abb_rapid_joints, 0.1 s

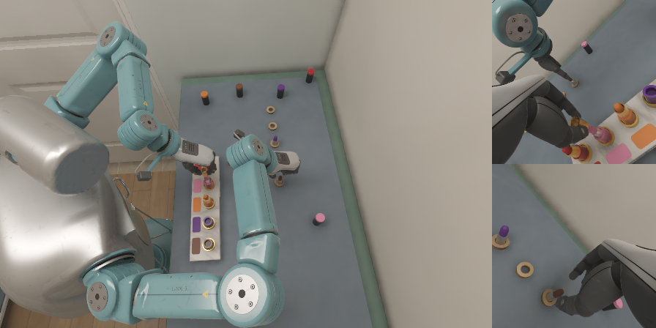R joints 134 38 -107 106 -106 82 -91, 601 -187 82, 0 0 -100, 94 -35 0, 20, tips 15 22 125, 15 71 126, 6 43 74. L joints 132 9 -82 116 81 -83 81, 412 -78 129, 0 0 -100, -86 50 0, 5, tips 15 -33 124, 16 -61 125, 7 -45 63. Torso joints 147. Base. Camera 357 -404 799, 22 38 -90, 83 -55 -3
T_ROB_R: MoveAbsJ [134.3,37.8,-107.2,106.3,-106.3,82.4,-91.0], vmax, fine, tool0;
T_ROB_R: g_MoveTo 19.6;
T_ROB_R: Set_thumb [15.0,22.4,124.7];
T_ROB_R: Set_index [15.4,70.9,126.0];
T_ROB_R: Set_middle [5.9,43.3,74.0];
T_ROB_L: MoveAbsJ [131.8,9.0,-82.0,116.3,80.8,-82.6,81.3], vmax, fine, tool0;
T_ROB_L: g_MoveTo 4.6;
T_ROB_L: Set_thumb [15.4,-33.0,124.0];
T_ROB_L: Set_index [15.8,-60.7,125.5];
T_ROB_L: Set_middle [6.8,-44.6,62.7];
Set_torso [147.3];
Set_base [0.0,0.0,0.0];

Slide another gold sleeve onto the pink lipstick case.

T_ROB_R: MoveAbsJ [134.0,37.8,-107.4,106.5,-106.7,82.2,-90.8], vmax, fine, tool0;
T_ROB_R: Set_thumb [14.9,21.9,124.2];
T_ROB_R: Set_index [15.3,70.4,125.9];
T_ROB_R: Set_middle [5.7,43.6,73.8];
T_ROB_L: MoveAbsJ [131.7,8.9,-82.0,116.4,80.7,-82.6,81.6], vmax, fine, tool0;
T_ROB_L: g_MoveTo 0.0;
T_ROB_L: Set_thumb [16.8,-47.6,119.2];
T_ROB_L: Set_index [18.0,-45.7,120.2];
T_ROB_L: Set_middle [6.7,-44.1,63.3];
Set_base [0.1,0.1,0.0];
